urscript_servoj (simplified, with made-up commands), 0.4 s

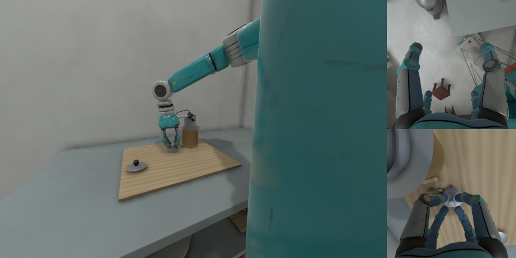R joints 87 80 -105 92 -82 69 120, 458 -485 45, -4 -13 -99, 7 99 -13, 24, tips 0 -19 123, 18 0 123, 0 18 123, -18 0 123. L joints 112 45 -72 95 -64 98 -13, 410 87 306, 0 0 -100, 0 -100 0, 126, tips 0 73 123, 73 0 123, 0 -73 123, -73 0 123. Torso joints 407. Head -60 14. Camera 124 -81 230, 49 -84 -23, -87 -50 0
right: servoj([1.5255, 1.4009, -1.8304, 1.5995, -1.4397, 1.2002, 2.0995])
right: rq_move(207)
right: set_thumb([0.000, -0.019, 0.123])
right: set_index([0.018, 0.000, 0.123])
right: set_middle([0.000, 0.018, 0.123])
right: set_ring([-0.018, 0.000, 0.123])
left: servoj([1.9505, 0.7851, -1.2493, 1.6546, -1.1187, 1.7140, -0.2343])
left: rq_move(0)
left: set_thumb([0.000, 0.073, 0.123])
left: set_index([0.073, 0.000, 0.123])
left: set_middle([0.000, -0.073, 0.123])
left: set_ring([-0.073, 0.000, 0.123])
set_torso([0.407])
set_head([-1.0482, 0.2356])

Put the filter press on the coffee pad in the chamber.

right: servoj([1.5176, 1.3979, -1.8312, 1.5928, -1.4407, 1.1917, 2.0967])
right: rq_move(216)
right: set_thumb([0.000, -0.015, 0.123])
right: set_index([0.014, 0.000, 0.123])
right: set_middle([0.000, 0.014, 0.123])
right: set_ring([-0.015, 0.000, 0.123])
